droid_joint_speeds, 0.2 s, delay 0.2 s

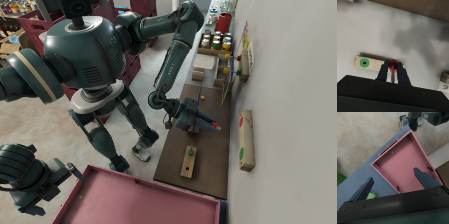R joints -17 111 13 121 105 -75 34, 355 -368 182, 0 0 -100, 0 100 0, 110. L joints 116 6 -129 103 47 -89 130, 570 92 232, 86 40 -33, -42 91 0, 23. Torso joints 380. Base. Camera 684 -270 706, -43 49 -76, 76 65 0

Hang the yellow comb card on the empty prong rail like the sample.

[0.00, 0.01, 0.01, 0.00, 0.00, 0.00, 0.00, 0.00, 0.00, -0.09, -0.23, 0.02, -0.34, -0.30, 0.18, 1.00, 0.000, 0.000, 0.000, 0.00]
